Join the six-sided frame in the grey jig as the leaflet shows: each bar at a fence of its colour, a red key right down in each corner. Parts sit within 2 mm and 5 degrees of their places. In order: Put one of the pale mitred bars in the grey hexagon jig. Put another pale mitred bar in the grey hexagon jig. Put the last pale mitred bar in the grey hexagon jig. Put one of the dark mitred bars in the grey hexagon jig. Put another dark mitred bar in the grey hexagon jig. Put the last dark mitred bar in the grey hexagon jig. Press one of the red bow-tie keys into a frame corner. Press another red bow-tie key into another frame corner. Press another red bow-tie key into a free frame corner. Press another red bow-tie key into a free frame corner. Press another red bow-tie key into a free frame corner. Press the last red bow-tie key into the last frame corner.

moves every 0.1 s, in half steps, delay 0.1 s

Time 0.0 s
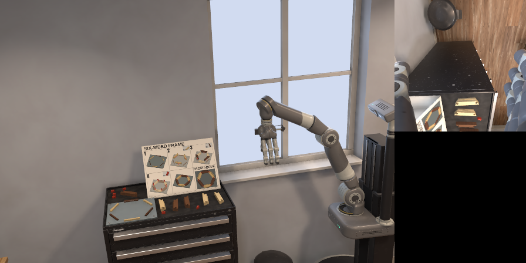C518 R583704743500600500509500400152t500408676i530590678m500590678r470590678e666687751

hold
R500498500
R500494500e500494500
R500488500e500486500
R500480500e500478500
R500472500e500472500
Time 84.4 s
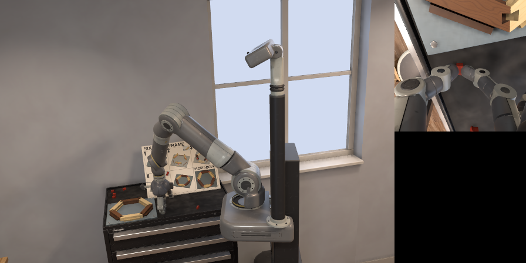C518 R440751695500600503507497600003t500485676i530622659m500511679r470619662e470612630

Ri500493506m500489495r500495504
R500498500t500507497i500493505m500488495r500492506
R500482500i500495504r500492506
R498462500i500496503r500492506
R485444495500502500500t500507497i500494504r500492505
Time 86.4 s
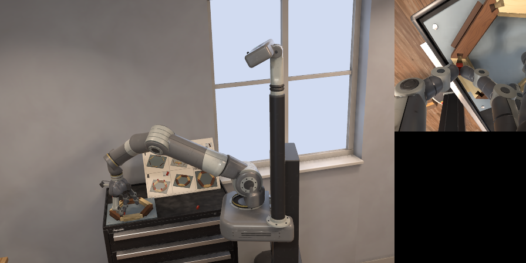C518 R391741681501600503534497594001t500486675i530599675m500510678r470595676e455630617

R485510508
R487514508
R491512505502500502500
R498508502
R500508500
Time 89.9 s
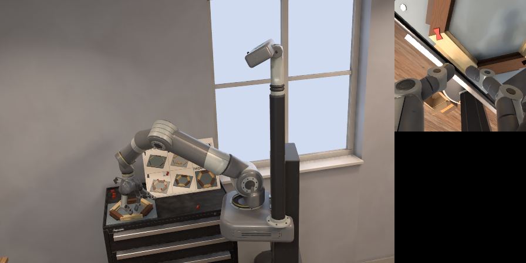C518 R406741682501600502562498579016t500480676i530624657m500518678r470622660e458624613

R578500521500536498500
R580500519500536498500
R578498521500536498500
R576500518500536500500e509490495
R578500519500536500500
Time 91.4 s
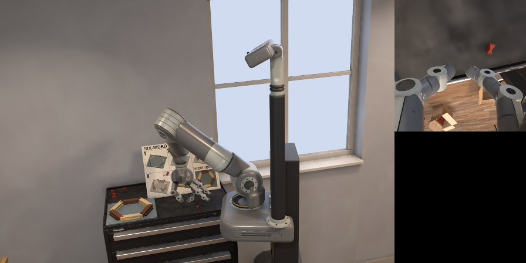C518 R471741699503600500599497484016t500480676i530624657m500518678r470622660e466614618

R566500517500530500500
R547508512500522498500
R527514506500512498500
R512510504
R504502503500502500500
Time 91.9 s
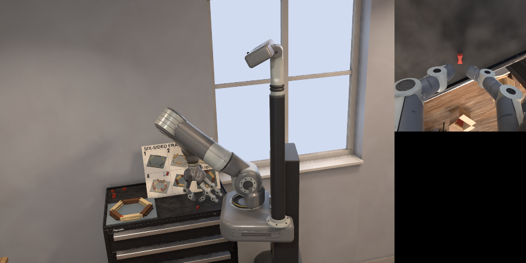C518 R484742703503600499593497464016t500480676i530624657m500518678r470622660e466615624

R500500500
hold
hold
hold
R500510500500494500500
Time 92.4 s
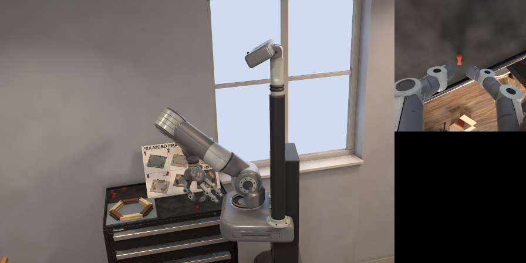C518 R484743703502600499593497463016t500480676i530624657m500518678r470622660e466616625

R500520500500490500500
R500532502
R500536502500496500500
R500530500
R500518498
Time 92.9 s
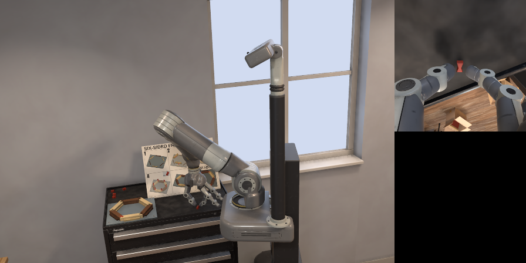C518 R484750703503600499595497469016t500480676i530624657m500518678r470622660e464619628

R502508498
hold
hold
Rt500505500m500495500r500503497
Rt500506500
Rm500494500
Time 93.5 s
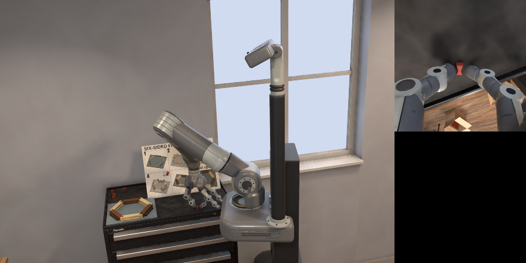C518 R484752703503600499595497469014t500480676i530624657m500518678r470622660e463620630

Rt500506500m500494500
Rt500506500m500494500
Rt500502499m500498499
Rt500504498i500498502m500493497r500502498
Rt500506496i500493506m500489494r500498502
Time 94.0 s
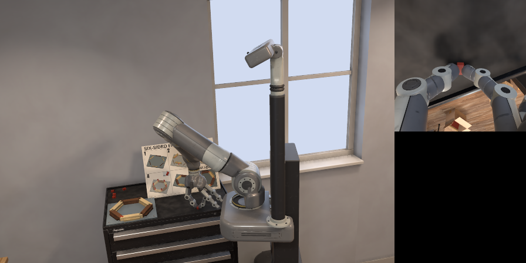C518 R484751703503600499595497469003t500486677i530624657m500512679r470621660e463620629

R500498500t500507496i500493506m500488494r500494505
R500482500t500508497i500492506m500487495r500492506
R498462502i500492506m500488495r500492506
R484444501500496500500i500492506r500494504
R461436502500490500500i500492505r500494504
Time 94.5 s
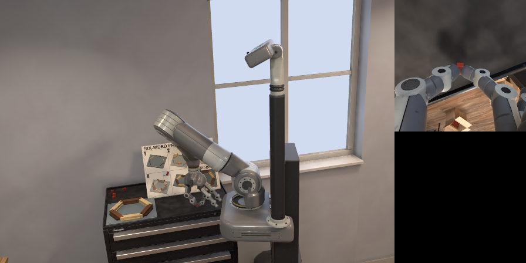C518 R484747703503600499595497469001t500487676i530615665m500511678r470613667e465617628

R431456503500484498500i500492505r500495503
R404484505498480498500i500492505r500495503
R394500505498476500500i500492505r500495503
R394502505500476500500i500492504r500495503
R396500506500476500500
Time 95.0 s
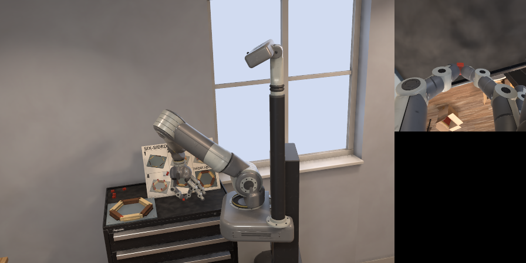C518 R464738704503600499599497484001t500487676i530603673m500511678r470605672e464617620

R394500505500476502500
R394500505500478502500i500497501
R398500506500478502500
R402500505500478502500
R412502504500480502500
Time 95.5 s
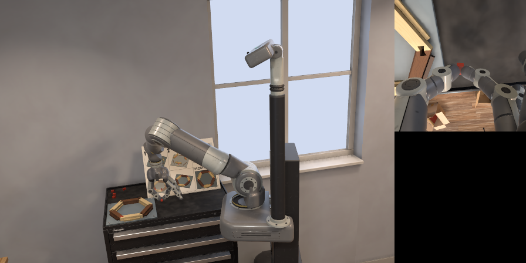C518 R435738705504600500600496506001t500487676i530595676m500511678r470602674e458625621

R441512505502486502500
R471520501502492502500
R492514501
hold
R502500500
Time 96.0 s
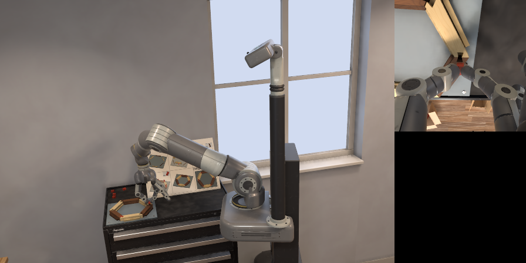C518 R421741706504600501598496518001t500487676i530595676m500511678r470602674e455631623

hold
R500500502
R496504510
R495510515498502500500
R498512514
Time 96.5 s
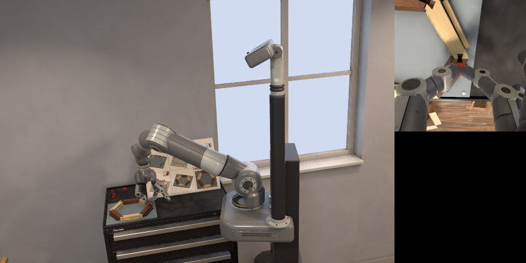C518 R421741707503600501598497518001t500487676i530595676m500511678r470602674e455631624

R498512510
R499510504e493512503
R500508500e496508501
Re498504500
hold
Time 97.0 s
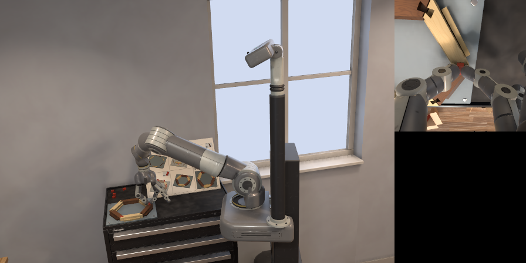C518 R420745709503600500598497517001t500487676i530595676m500511678r470602674e453634627

hold
hold
R500502500t500504498m500494498
Rt500499500m500499500
Rt500498500m500502500
R500498500t500498500m500503500
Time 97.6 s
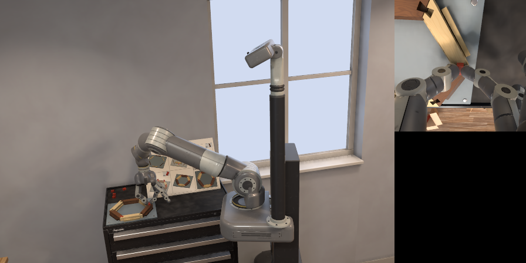C518 R420745709503600500599497517002t500486676i530595676m500511678r470602674e453634627

R500488500t500497500m500505500
R496478499t500495500i500508496m500506500r500506496
R482484497i500517491r500513492
R470498495i500517490r500518488
R476510496i500516489r500512491
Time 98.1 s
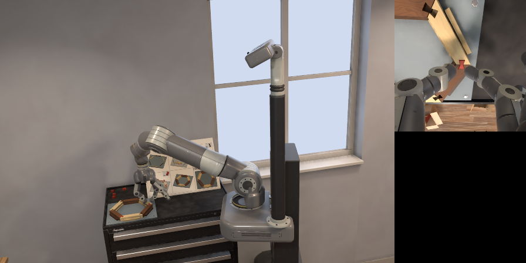C518 R418741709503600500599497517013t500481676i530603672m500517678r470607670e454633626

R492514499i500514490
R500512500r500505496
R502508500i500506495r500504496
R500504500i500502498r500505496
Ri500502498r500506494
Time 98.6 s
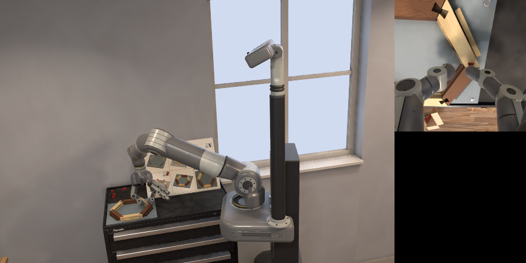C518 R416744708503600500598497517015t500480676i530623658m500518678r470619662e452636626

Ri500504496
hold
Rt500499500m500502501r500503497
R500498500i500504496r500503497
R498492502r500503497
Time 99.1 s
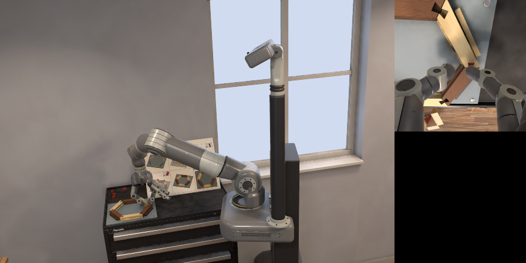C518 R416744708503600500598497517016t500479676i530622660m500518678r470620661e452636626

R491484505502496500500r500503497
R480478509504490501500r500506495
R459484516508482501500
R439496527514474500500r500505496
R426502531516470501500r500503497
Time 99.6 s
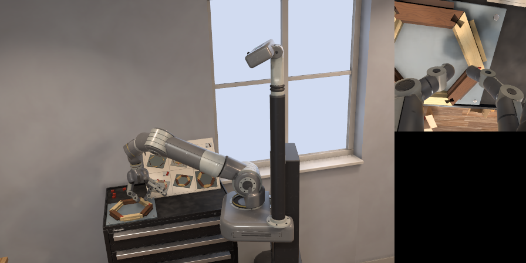C518 R409740711503600505596496527018t500479676i530622660m500520679r470623659e453636627

R424502530515468505500
R424500530517466507500
R426500533517468507500
R430500533517468509500
R436502534517468511500
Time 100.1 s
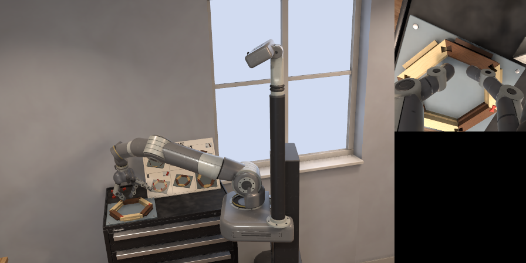C518 R388741720496598519584493554018t500479676i530622660m500520679r470625657e449645631

R445498538517468511500
R453498539517468511500
R461500540514468512500
R467500541514468514500
R475500543514468516500
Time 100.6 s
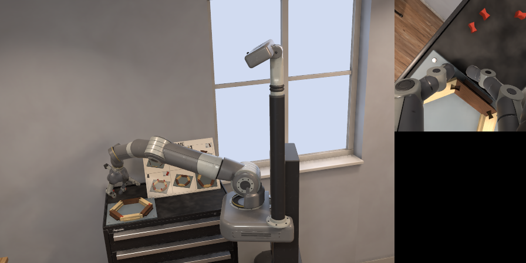C518 R374741731480594529564490576018t500479676i530622660m500520679r470625657e450648638

R479500543512468516500
R483500544512468516500
R483500546510470516500e522492550
R485500542508472515500
R486502538508472515500
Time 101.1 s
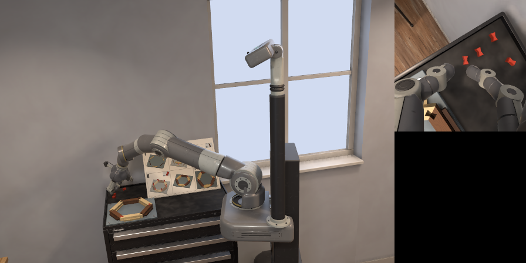C518 R368741743459586529540489591018t500479676i530622660m500520679r470625657e454646650

R489504531506480513500
R495506519503488509500
R497506506
hold
hold
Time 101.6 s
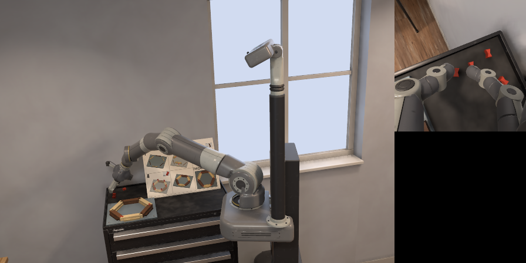C518 R365742748449582525528488595018t500479676i530622660m500520679r470625657e459647661

hold
R500512502
R500524500
R500534500
R500534500
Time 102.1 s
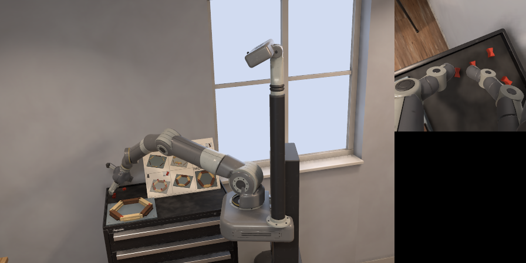C518 R365746748449582525529488595018t500479676i530622660m500520679r470625657e459649661

R502528500
R500516500
R500506500
hold
hold
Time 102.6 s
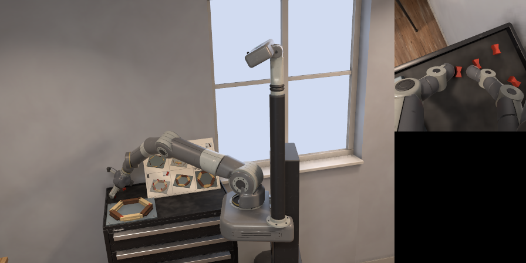C518 R365751748449582526529488595018t500479676i530622660m500520679r470625657e458652662

Rt500505500i500503497m500495500
Rt500506500m500494500
Rm500494499
Rt500504499i500503497m500495498r500499501
Rt500506498i500499500m500492497r500493506
R508500499499496496500t500501499i500503497m500499500r500501500
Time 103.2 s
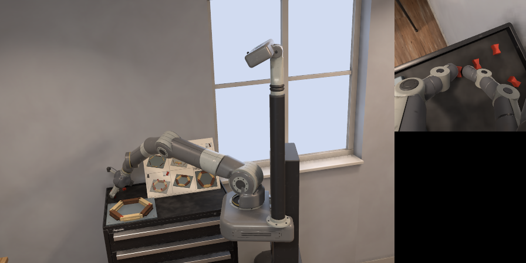C518 R365751748449582526529488595005t500485676i530620661m500513677r470624657e458652662

R516500499497492493500i500503497
R526500500496484489500t500498501i500504497
R536500502495478483500t500499501
R542500503493476479500i500505496
R543500499493474479500i500505496
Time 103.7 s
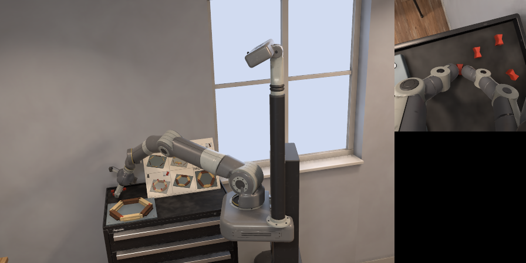C518 R372751748455588516515489598004t500485676i530619662m500512678r470625657e460652665

R545500499495472479500i500505496
R544498501495474479500
R543498499496474477500
R541500498498474477500
R541502496500474478500
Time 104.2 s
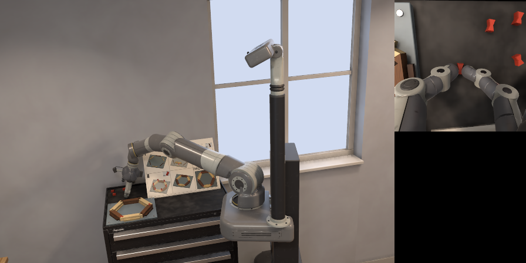C518 R384751748471596504488493599004t500485676i530624657m500512678r470625656e463655670

R541500496502474478500
R541500496502472478500
R539502496502474478500
R537502496503476480500
R531500495505478483500
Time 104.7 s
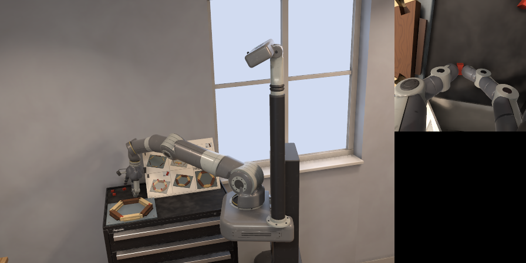C518 R396751747490600501462496593004t500485676i530625657m500512678r470625656e463658672

R525500496504484486500
R516502499502490490500
R508500499
hold
Rm500500501
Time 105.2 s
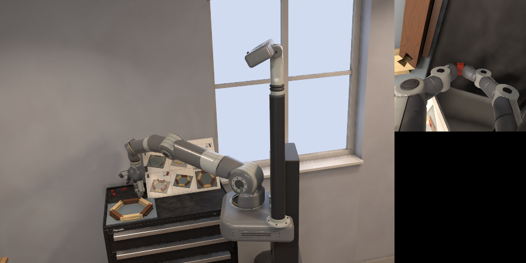C518 R401751746499600502452497588005t500485676i530625657m500513678r470625656e462657670

hold
Rt500496499m500504500
Rt500494500m500505500
R500502500
Rm500503500
R500500500
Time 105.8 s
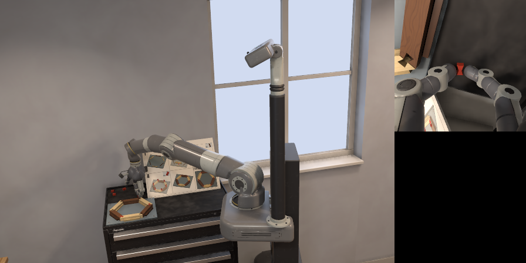C518 R401752746499600502452497588013t500481676i530625657m500517678r470625656e462658670

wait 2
Rt500505500m500495500
Rt500506500
Rm500494500
Rt500506500m500494500
Rt500506500m500494500
